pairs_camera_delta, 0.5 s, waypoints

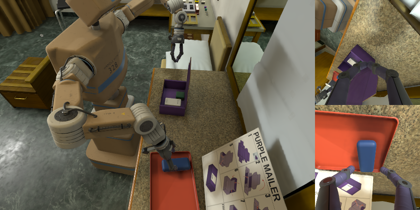R 70 226 745, 38 60 71, -6 -75 66, 61, tips 0 -39 146, 0 38 146. L 115 -279 1090, -6 91 40, 79 -20 58, 0, tips 0 7 146, 0 -7 146. Base. Camera 785, 0 -66 -75

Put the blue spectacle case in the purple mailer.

R: position x=+9 y=+32 z=+38 rotation rx=+0.0 ry=-0.4 rz=-0.3 grip=+6 thumb thumb_x=+0 thumb_y=-3 thumb_z=+0 index index_x=+0 index_y=+3 index_z=+0 | L: position x=+0 y=+0 z=+0 thumb thumb_x=+0 thumb_y=-3 thumb_z=-1 index index_x=+0 index_y=+4 index_z=-2 | base forward=+0 left=+0 turn_left=+0.0
